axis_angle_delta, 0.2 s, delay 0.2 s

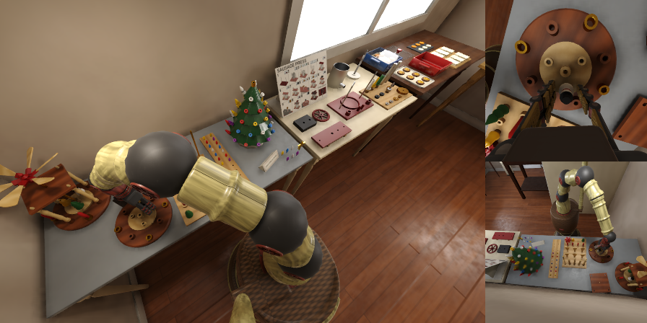R 452 471 806, 0 -1 -100, 77 64 -1, 48. Base. Camera 41 171 1589, 50 -21 -84, -38 -92 1

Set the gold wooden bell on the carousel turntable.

position: -0.1 0.0 2.8
base: 0.0 0.0 0.0
